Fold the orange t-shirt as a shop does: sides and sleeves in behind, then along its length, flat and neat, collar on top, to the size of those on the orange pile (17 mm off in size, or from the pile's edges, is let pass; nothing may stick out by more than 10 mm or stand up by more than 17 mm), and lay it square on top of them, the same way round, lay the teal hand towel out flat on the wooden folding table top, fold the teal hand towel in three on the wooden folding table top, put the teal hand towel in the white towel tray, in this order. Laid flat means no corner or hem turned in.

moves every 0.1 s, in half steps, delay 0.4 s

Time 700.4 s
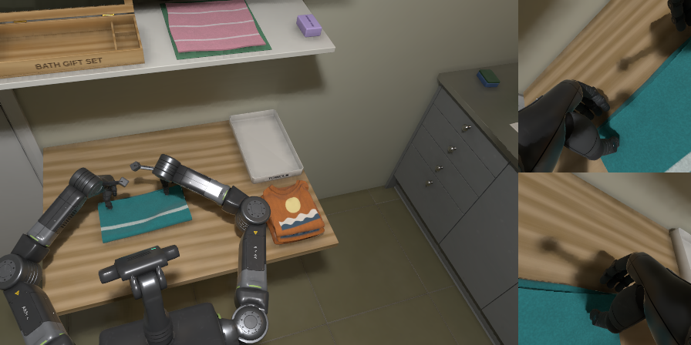C550 R439800476495599489502511599043t515518624i521576625m504576625r488577622l472578609e513765425 L393800458507599490510489401043t514482624i521424625m504424625r487424622l472421609e354773373

R502506498 L500506498
R501506496 L502506498
R502506498 L502506498
R502506498 L502506498
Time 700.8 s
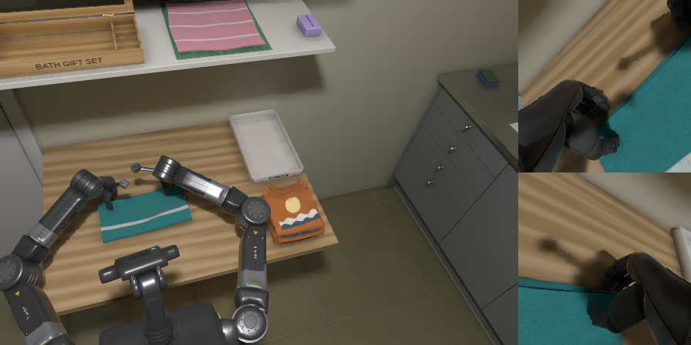C550 R439802475495599489502511599043t515518624i521576625m504576625r488577622l472578609e513766425 L393802458507599490510489401043t514482624i521424625m504424625r487424622l472421609e354774373

R502508498 L502506498
R500508498 L502506498e500500500
R500508498 L502508498t501501500
R502506498 L500508498
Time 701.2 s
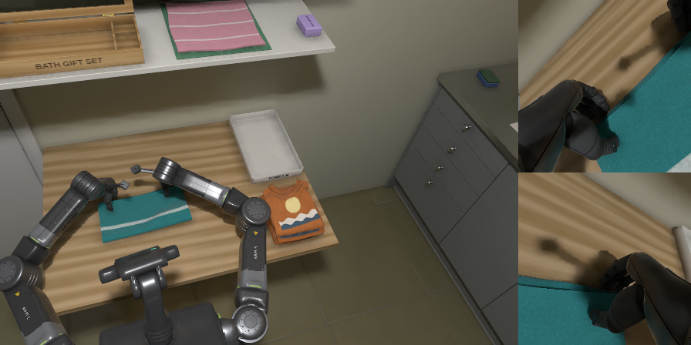C550 R439803475495599489502511599043t515518624i521576625m504576625r488577622l472578609e514767425 L393803458507599490510489401043t514482624i521424625m504424625r487424622l472421609e353775373

R502508498502500502500t501500500 L501508496
R500498498500500500500 L502498498
R500496498500500500500
Rt501499501
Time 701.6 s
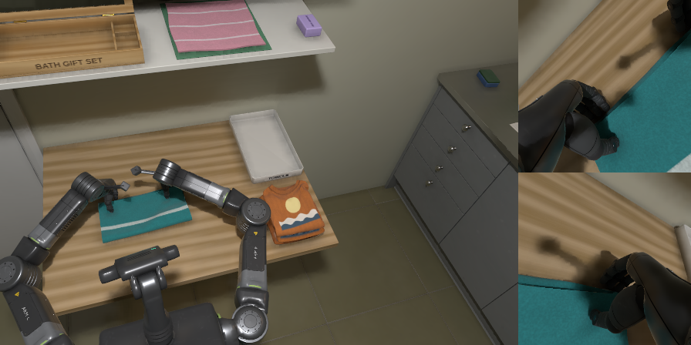C550 R439805475495599489502511599043t514518624i521576625m504576625r488577622l472578609e514767425 L393805458507599490510489401043t514482624i521424625m504424625r487424622l472421609e353775372

L500498498
Lt501501500
R502498498
Rt501499500
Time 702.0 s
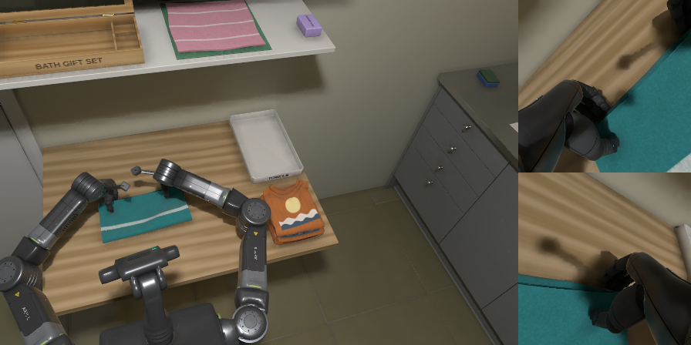C550 R439805475495599489502511599043t515518624i521576625m504576625r488577622l472578609e514768425 L393805458507599490510489401043t515482624i521424625m504424625r487424622l472421609e353775372

R502500498 L502502498
R500502498
L502504498
R500502498 Lt501502501
R500504498 L502504498
Rt500501500i500499500m500498500r500498500l500499500 Lt501499500i500501500m501502500r500501500l500502500
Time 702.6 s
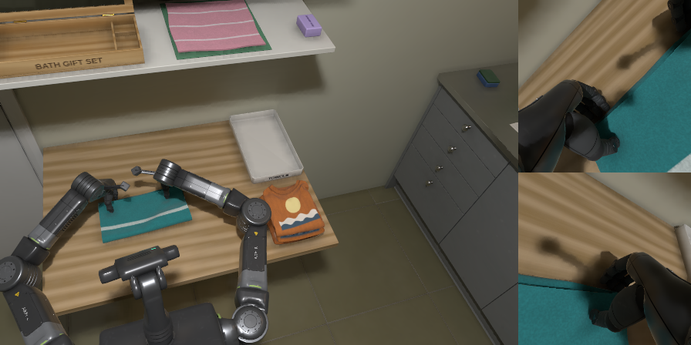C550 R439805475494599490502511599043t515518625i521576625m504576625r488577622l472578609e514768425 L393805458507599490510489401043t515482624i521424625m504424625r487424622l472421609e353775372

R501504496t500505500i500497500m500499500r500494500l500494500 L501504496t501493499i499503500r500506500l500506500
R501504494t501512498i500494499m500497499 L501506494t501485497i499507499m500504499
Rt502521495i500489498m500495499r500495500 Lt502476494i499512498m500506498r500505500l500504500
R501504496t503528492i500486497m500492498r500497500l501497500 L501504496t503472492i500514497m500508498r500503500l500503500
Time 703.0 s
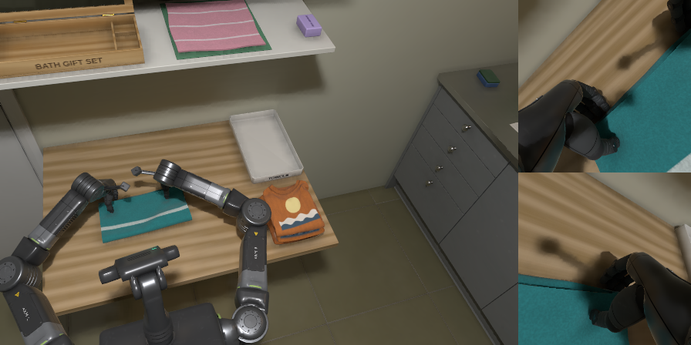C550 R439805475494599490502511599043t515518625i521576625m504576625r488577622l472578609e514768425 L393805458507599490510489401043t515482625i521424625m504424625r487424622l472421609e353775372

Rt502523493m500493499r500497500l501497500 Li500511497m500508498r500503500l500504500
R501502496t501513496i500492498m500494499r500496500l500496500 L499504496t501489497i500508498m500506499r500505500l500505500
Rt501505499i500495499r500495500l500495500 L499504494t500496499i500506499m500504500r500505500l500505500
R503502495t500502501m500498501r500495500l500495500 L501504494500500502500t500498501i500505500r500504500l500504500
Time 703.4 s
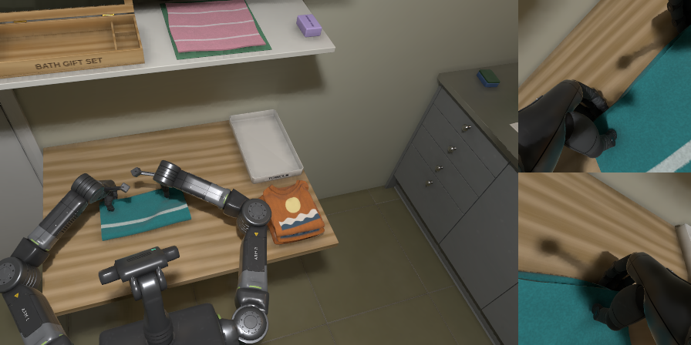C550 R439806474494599489502511599024t516530622i521567624m504572624r488570622l472572609e514768426 L393805457507599490510489401021t516467621i520433624m504429624r487430622l472428609e353776372

R503502495t500500501i500496500r500496500 L501504494t500500501r500503500l501503500
R503504493t500501500i499495499m500498500r500497500l500497500 L500504492t500498500i500506499m500503500r500503500l501503500
R503504493t500500501r500497500l500497500 L500506492r500503500l500503500
R501504494t500502500i499494499m500498500 L500506492t500497500i500507499m500504500
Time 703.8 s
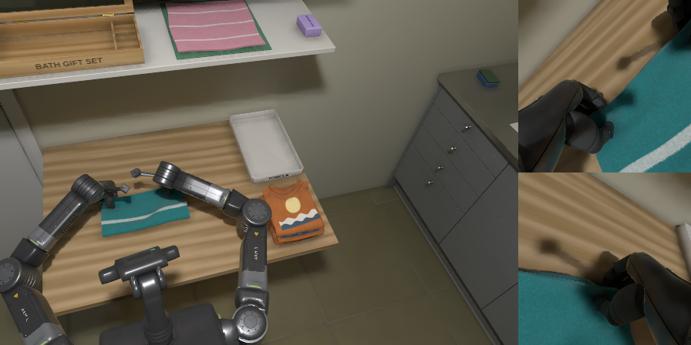C550 R438806474494599490502510599009t516540620i521564624m504565623r488566622l472568609e514768426 L393806456507599490510490401010t517459620i521436624m504434624r487435622l472433609e352776372

R501504494t501506498i500492498m500497499 Lt500493498i499509498m500505499
R500504492t501510496i500489497m500496499r500498500 L498506492t500489496i499511497m500506498r500502500l500501500
Rt502516493i500486495m500494498l500499500 L498506492t501484493i499514495m500508497l500502500
R501504494t502517493 L500506492t501483493i500515495r500502500
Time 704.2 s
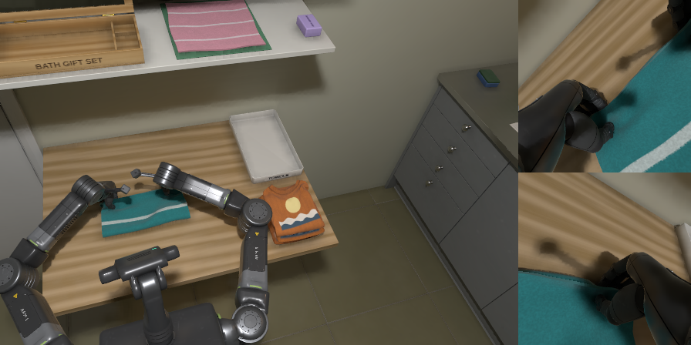C550 R439806473494599490502510599009t516540621i521564624m504564624r488562622l472563609e515768426 L394805456506599491510490401009t517460621i521436625m504435624r487439622l472437609e352776371

R501504494t502517492i499485495m501494498r500498499l500499500 L500506492t502482492i500515495
R502504491t502517492l500499500 Lt502481492i500516495m501508498r500502500
Rt502517492m500494498l500498500 L498506492l500501500
R501504494t502518492i499484495m500494498r500498500 L500506492t501481491m500509497r501503499
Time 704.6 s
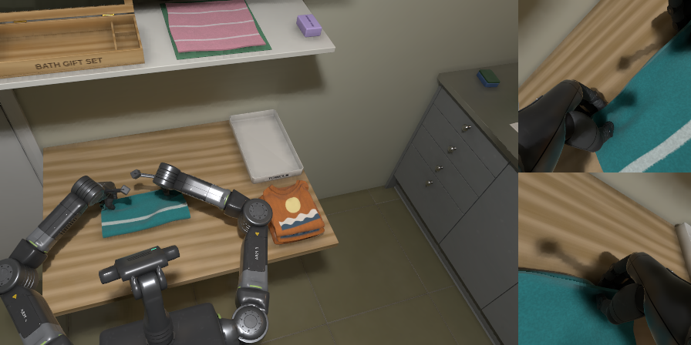C550 R439806472494599490502510599005t516542620i522562624m504562624r488560622l472562609e515768426 L394805455506599491510490401007t517459621i520437625m504437624r487440622l472439609e351776371

R501504494m500493498 L500506492t501480491i498517494m500510497l500502500
R500504492r500498500l500499500
Rt502519491i498483494r500498500 L498506492r500502500
R501504494l500499500 L498506492t502479490i500518494r500503500l501501500
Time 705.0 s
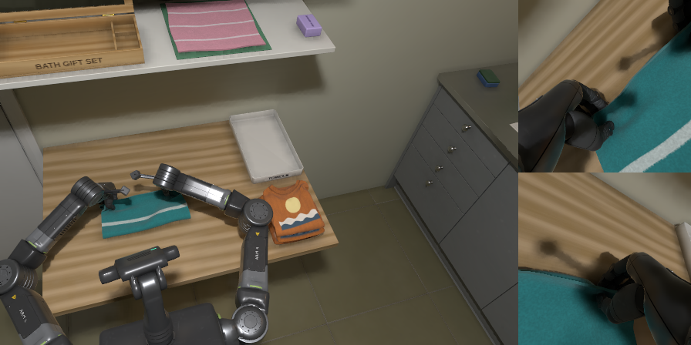C550 R439806472494599490502510599004t516543620i522562625m504561624r488559621l472560609e516768425 L394805454506599491510490401006t517458621i522438625m505437625r487441622l472440609e351776371

Rm500493497
Lm500510496l500501500
R501506496 Li499518493l500501500
Rm501493498l500499500 Lr500502499
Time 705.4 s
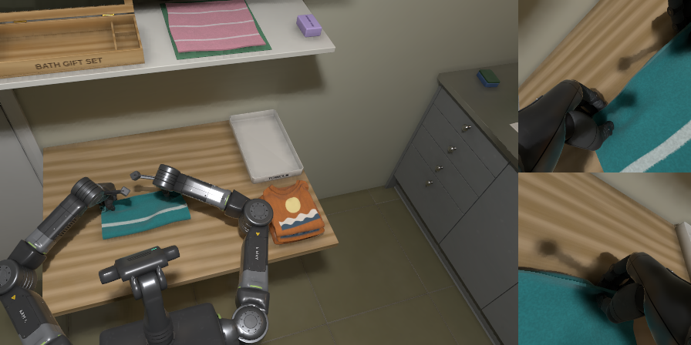C550 R439806471494599490502510599003t516543621i522562625m504561624r488558622l472559609e516768425 L394805454506599491510490401005t517458621i520438625m504438625r488442622l472442609e351776370

Lt502478490m501510496
Rr500498500
Rt503520491i499482494m500493497 Li499519493
R501502496 L499504496r500502500l500501500
R501496496m500492497 L499498494500500500500
R503490493502500498500t503521490r500498499l501499500 L501492494
R503482493i500481493 L501484494
R502476491m501492497 L500478492502498500500t502477489r500502499
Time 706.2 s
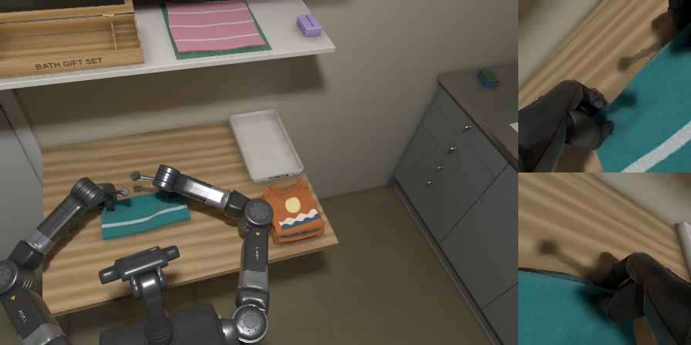C550 R439806471494599490502510599003t515543621i520561625m504560625r487556622l472557609e516768425 L394805453506599491510490401005t517458622i521438626m504439626r487444622l472443609e350776370

R503474493502500500500l500499500 L502474491m501510496
R502472491502500498500 L502472491
R504472491502500498500r500499500 L504472491502500500500r500502499
R504470489502500498500t502522489m500492497 L504470489m500510496
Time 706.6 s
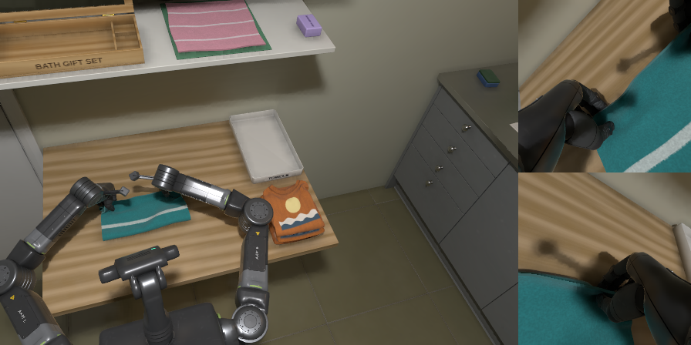C550 R439804470495599491502509600003t516543621i521561626m504559625r487555621l473557609e516767425 L394803453506599491510490401005t517459622i521439626m504439626r487444622l472444609e350776370

R503468487503500497500 L503470487502500498500
R503464487 L505466487502500500500l500501500
R505464485504498499500 L505464485504500499500i500519493
R508462482504498501500t503523489 L506462482504500501500
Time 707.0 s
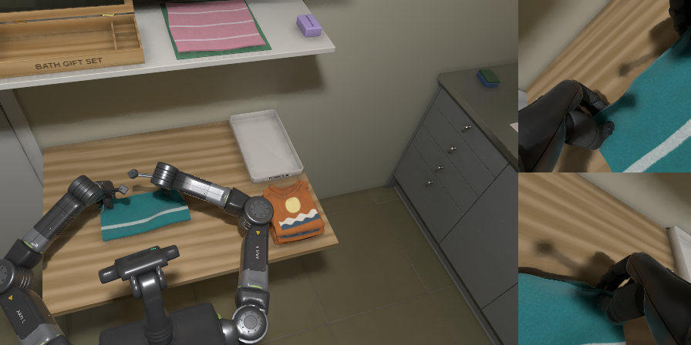C550 R439799469496600492502508600002t516542622i522560626m504559625r487554621l473556609e516764425 L394798451507599492510492401004t517458622i521439626m505440626r487445622l472444609e350774369

R511460477506498501500 L508462480507498503500i499519493r501502500
R513458473507500503500 L511458477507498503500t501476489m501510496
R512456471507498503500i498481493r500499500l500499500 L511456473507498503500
R514454470507498503500 L514454470507498503500t501475488r500503499e496474493
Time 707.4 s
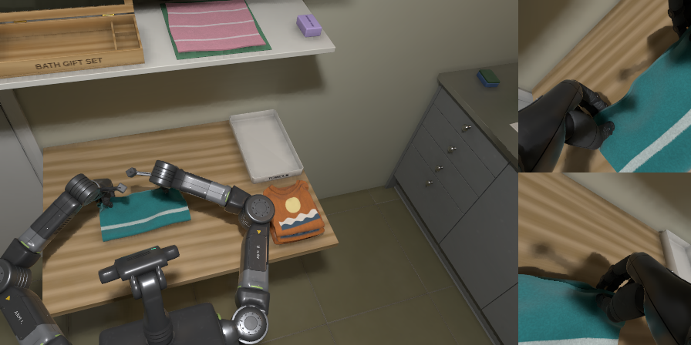C550 R440792466497600494501506600002t516542622i522560626m504559625r487554622l473556609e516761424 L395792449507600494510494401004t517459622i522439626m504440626r487445622l472445609e349771369

R514454470507498503500m501491496 L516454470507498503500i499520492m500510495l500501500
R514454472507498503500 L518454470507500503500
R513456477507498503500 L518454470507500503500
R513456485507496505500 L518454470507496505500t501475488
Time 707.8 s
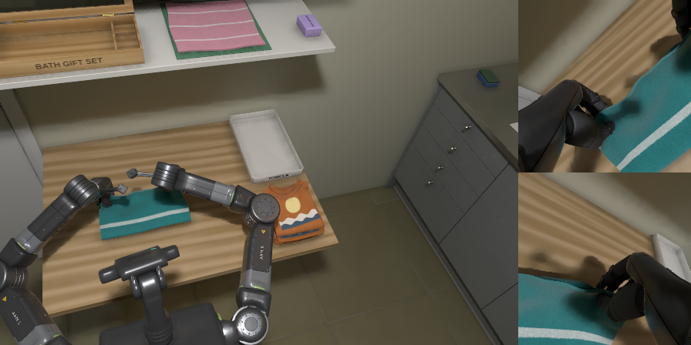C550 R442784462496600499500501600002t516542622i521560626m504559625r487554622l472555609e519757423 L397784445506600499512498401004t518459623i521439626m505441626r488445623l472445609e348768367

R516456490507492505500 L521454473507490505500
R520454496507488505500 L527454474507488505500
R522454499507486503500 L532456477507486505500m500510496
R525456503507484505500 L537456480507484505500
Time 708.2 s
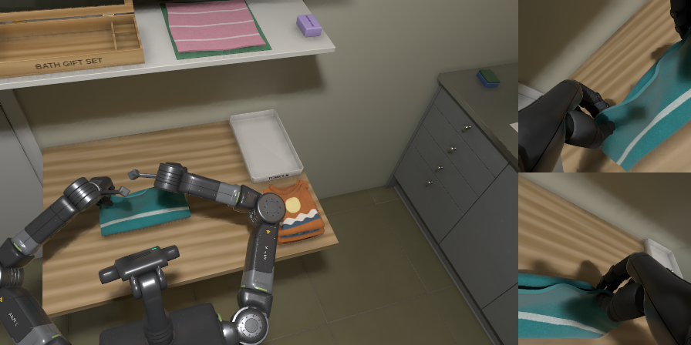C550 R445776457494600504499496600002t516542622i521560626m505558625r487553622l472555609e523754422 L400776439504600504512503401003t518459623i523440626m504441626r487446622l472446609e347763366

R529458502507484505500 L541456481507484505500
R531458503507484505500 L545458482507484505500e538452514
R532460505507484505500 L547460482507486505500e536440505
R532462505507484505500t502523489 L548462484507486505500e538434498
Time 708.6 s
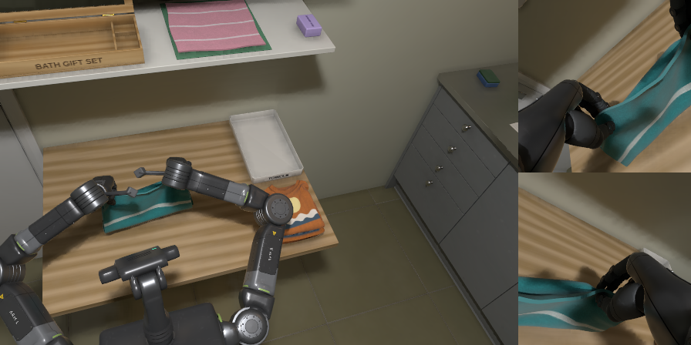C550 R448767457491599508491492599002t516542622i521560626m505558625r487553622l472555609e527751421 L405767435500600509520509403003t518459623i523440626m504441626r487446622l472446609e350757367

R532464505507486505500 L545464482507486505500e540434495
R529466504507486505500r500499500 L546466484507484503500m501510495e544436495
R526472505505484503500t502523489i499480492 L544472484505482503500e550438495
R524470507505482503500 L544472484505482503500e554438492
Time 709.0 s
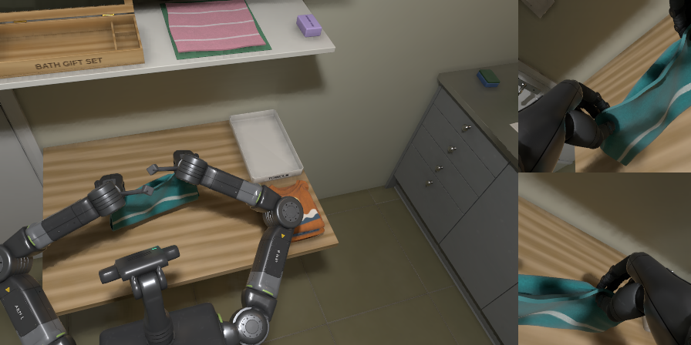C550 R454760458486598511481486597002t516543622i521560626m505558625r487553622l472555609e535751419 L413760432496599514530514406003t518459623i523440626m503442626r487446622l472446609e357748369

R526472507505482505500 L543472482505482505500e557440490
R526476505505482505500 L544476484505482505500e561444489
R524476505503482505500 L544476486503482503500e563446486
R522478506503482503500 L544478486503482503500e563454490
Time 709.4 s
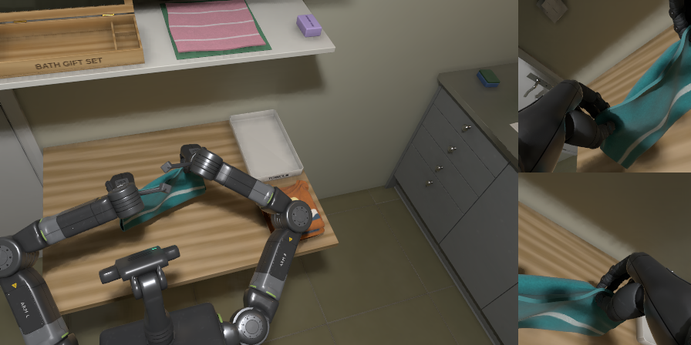C550 R459755460483598513473482595002t517543622i521561626m505558625r487553622l472555609e541751417 L421755430493598516539518410003t517459623i523440626m503442626r487446622l472446609e365735368

R522478506505484503500 L542478485503484503500e563468497
R522482506505484503500 L540482487503484503500e560480503
R520482506503486503500l500499500 L539484490503486503500
R518482506503486503500 L537484490505486503500
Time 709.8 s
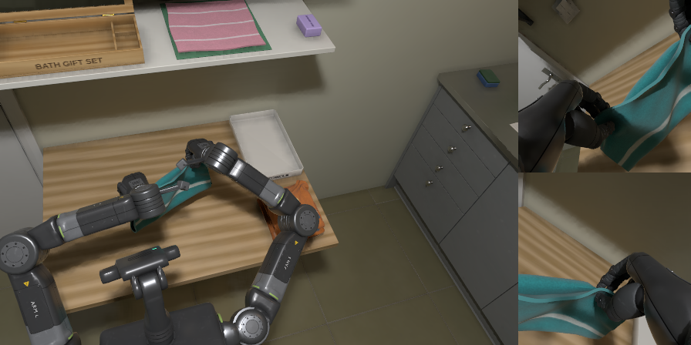C550 R464749462478597513461479589002t517543622i521561626m505558625r487552622l472555609e546753415 L431750427487598518550522416003t517459623i523440626m503442626r487446622l472446609e377724366

R515486503503486503500 L534486488503488503500e553486499
R515486503503488503500 L533486491503488503500e553482491
R515488503502490502500 L531488491503490503500e550480487
R511490502502492502500 L523492493502492502500e539486490
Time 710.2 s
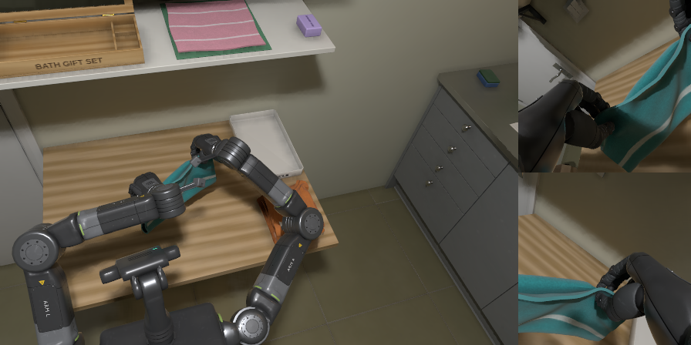C550 R468746463474596513452476585002t517543622i521561626m505558625r487552622l472554609e549755414 L439746425483597518558525422003t517459623i523440626m503442626r487446622l472446609e388718365

L511494494
hold
hold
hold
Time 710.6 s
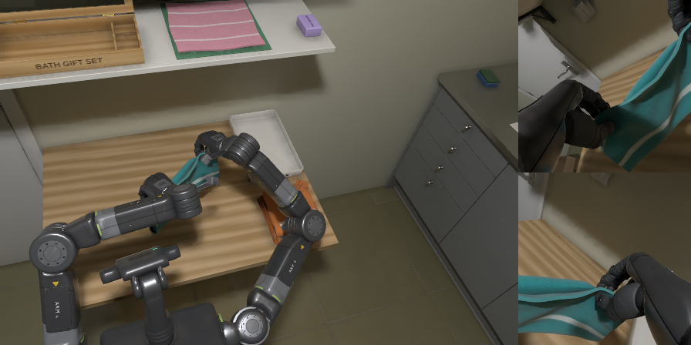C550 R471744464472595512446474580001t517543622i521561626m505558625r487552622l472554609e551756413 L445744424479596519563528427003t516459623i523440626m503442626r487446622l472446609e398715364

hold
hold
hold
L497498497
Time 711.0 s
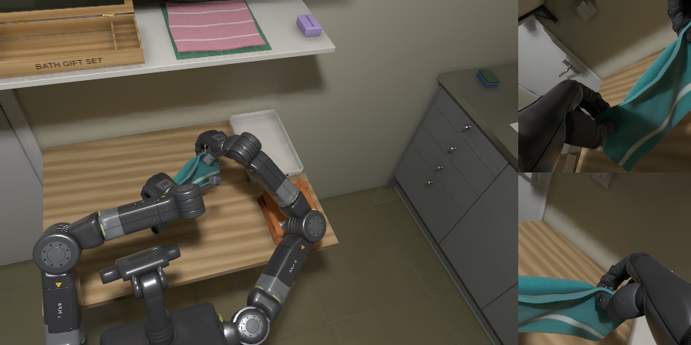C550 R471744465471595512445473579001t518543622i521561626m505558625r487552622l472554609e552756413 L446744424479596518564528428003t516459623i523440626m503442626r487446622l472446609e401714363

R497496497
hold
L498496498
hold
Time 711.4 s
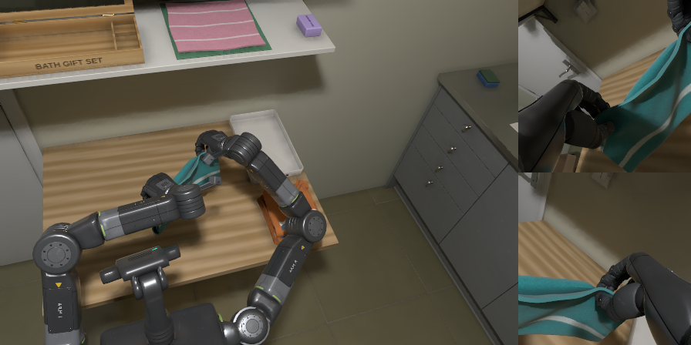C550 R472744464471595512446473579001t518543622i521561626m505558625r487552622l472554609e552756413 L446744424479596518563528428003t516459623i523440626m503442626r487446622l472446609e401714363

hold
hold
hold
L499498496
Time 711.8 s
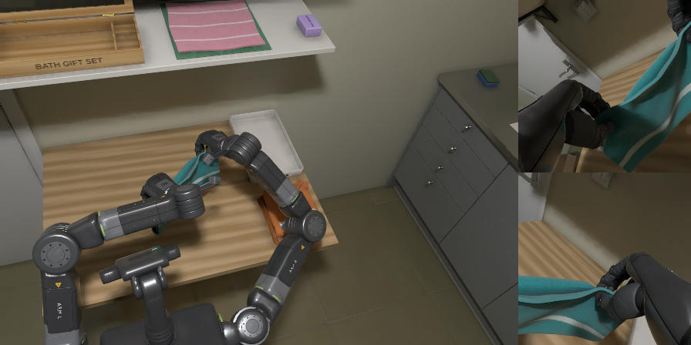C550 R471744464471595512446473579001t518543622i521561626m505558625r487552622l472554609e552756413 L446744424479596518563528428003t516458623i523440626m503442626r487446622l472446609e401714363

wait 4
B500498500
B499493501
B499488502
R503498497 B498483503
B498478503
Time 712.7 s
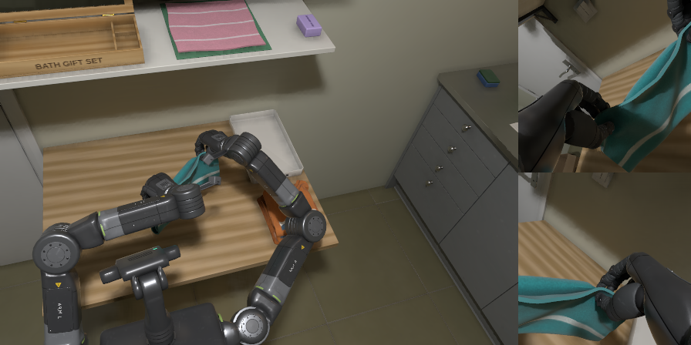C550 R471744464471595512446473579001t518543622i521561626m505558625r487552622l472554609e552756413 L446744424479596518563528428003t516458623i523440626m503442626r487446622l472446609e401714363

B497473504
B497468505
B497463506
B496460507
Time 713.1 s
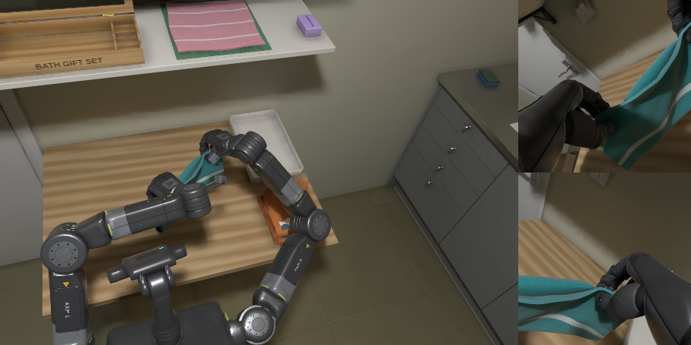C550 R476744465471595512445473579001t518543622i521561626m505558625r487552622l472554609e556756414 L451744425479596518564528428003t516458623i523440626m503442626r487446622l472446609e405714364

B496456507
B496452508
B495448508
B494446508
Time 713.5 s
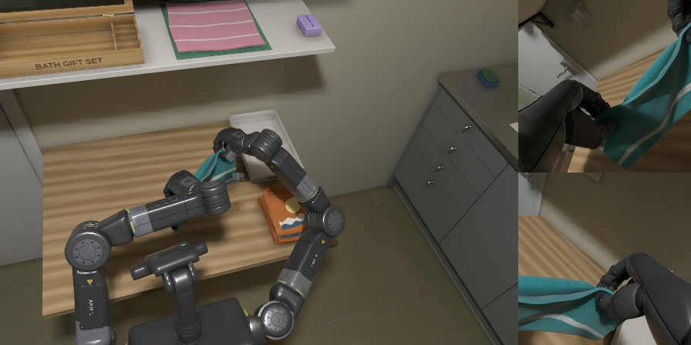C550 R487744469471595512444473578001t518543622i521561626m505558625r487552622l472554609e567756418 L463744428479596518565528429003t516458623i523440626m503442626r487446622l472446609e417714366

B494442509
B495439510
B495436510
B494434510
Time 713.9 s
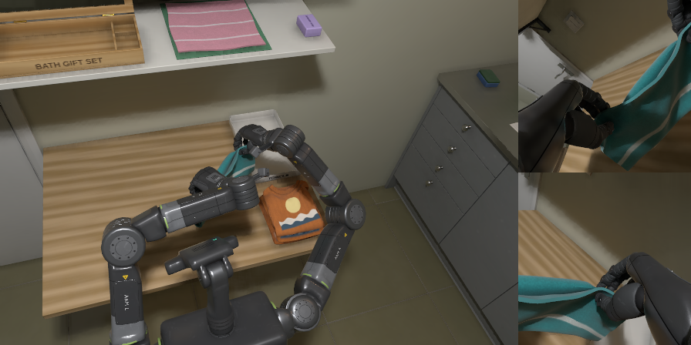C550 R504744474471595511442473577001t518543622i521561626m505558625r487552622l472554609e584756425 L480744432478596517567528431003t516458623i523440626m503442626r487446622l472446609e435714369

B493433511
B494432511
B494431511
B494431511
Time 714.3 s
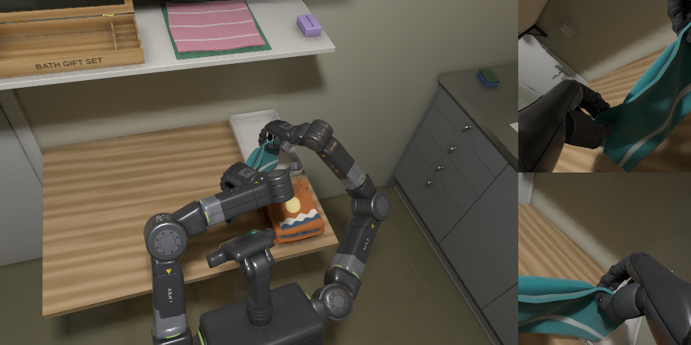C550 R524744481470595510440473575001t518543622i521561626m505558625r487552622l472554609e605756434 L502744438478596517569528433003t516459623i523440626m503441626r487446622l472446609e458714374

B493431511
B493430511
B494431511
B494432511
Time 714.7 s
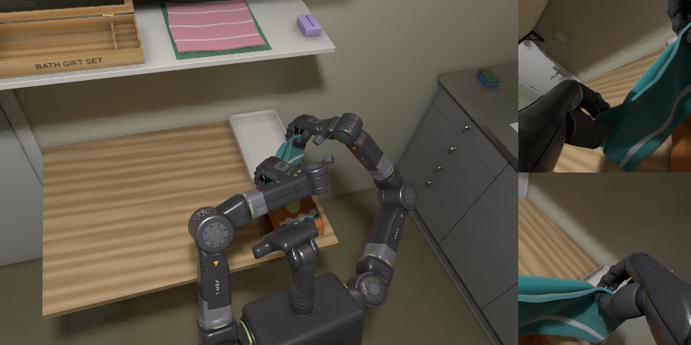C550 R547744489470595509437473573001t518543622i521561626m505558625r487552622l472554609e629756445 L526744446477596516571528435003t516459623i523440626m503441626r487446622l472446609e484714380

B494433511
B494435510
B494437510
B494438510
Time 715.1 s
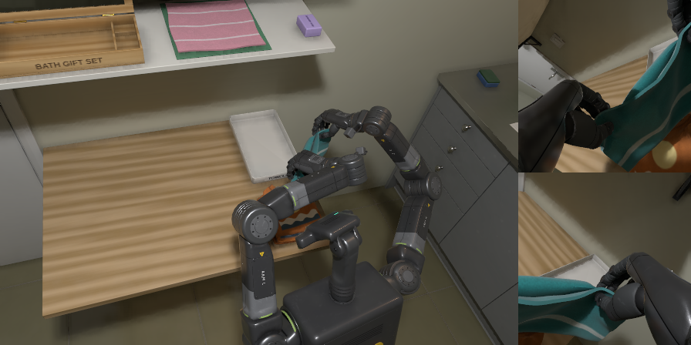C550 R570744498470595508435473571001t518543622i521561626m505558625r487552622l472554609e653756457 L550744454476596515573528437003t516459623i523441626m503441626r487446622l472446609e510714387

B495441509
B495444508
B495448508
Ll500501500 B495451508
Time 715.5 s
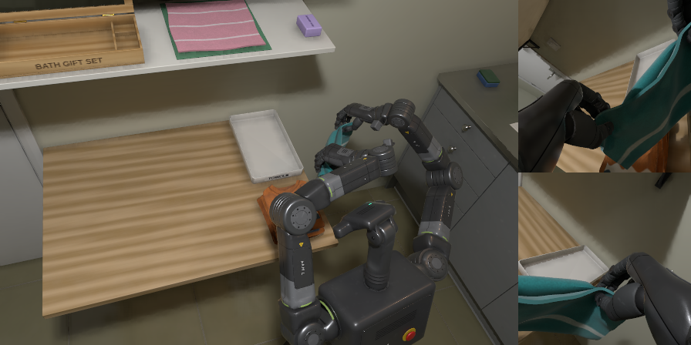C550 R588744506469595508433473569001t518543622i521561626m505558625r487552622l472554609e675756469 L569744462476596515574528439003t516459623i523441626m503441626r487446622l472446609e534714394

B496455508
B496459507
B497464506
B497468505
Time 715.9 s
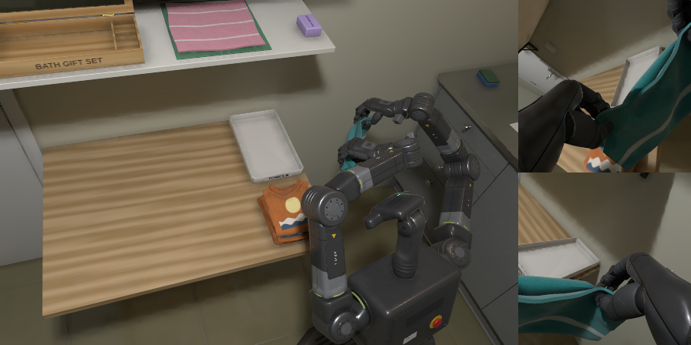C550 R608744515469595507431473567001t518543622i521561626m505558625r487552622l472554609e694756479 L590744471476596514576528441003t516459623i523441626m503441626r487446622l472446609e555714401

B497473504
B498478503
B498483503
B499487502
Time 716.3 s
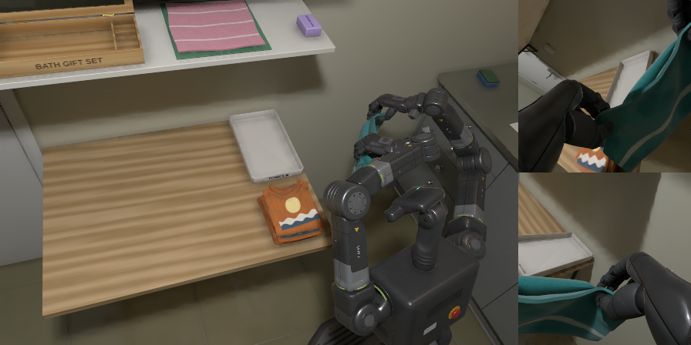C550 R620744522469595506430473566001t518543622i521561626m505558625r487552622l472554609e708756488 L604744477475596514577528443003t515459623i523441626m503441626r487446622l472447609e570714407

B499492501
Lr500503499 B501496501
B504495507
B509488516
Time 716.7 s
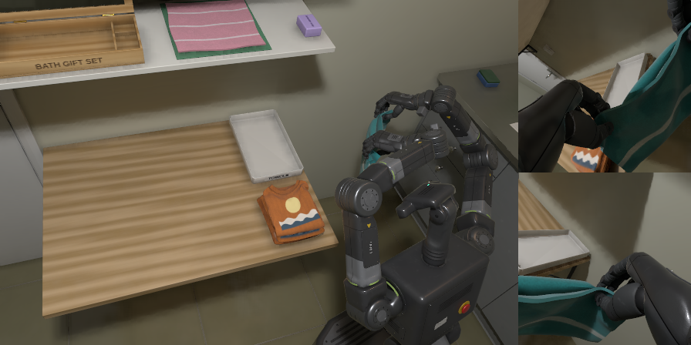C550 R626744525469595506429473565001t518543622i521561626m505558625r487552622l472554609e715756492 L611744480475596513578528444003t515459623i523441626m503441626r487446622l472447609e579714410

B516479526
B522471535
Lt503474487 B528464543
B533459551
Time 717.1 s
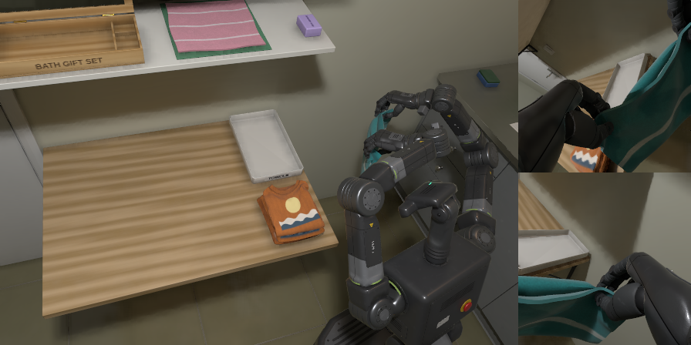C550 R627743526469595506429473565001t518543622i521561626m505558625r487552622l472554609e716756495 L611744480475596513578528444003t515459623i523441626m503441626r487447622l472447609e581714411

B538454558
B541451562
B543447567
B544446567
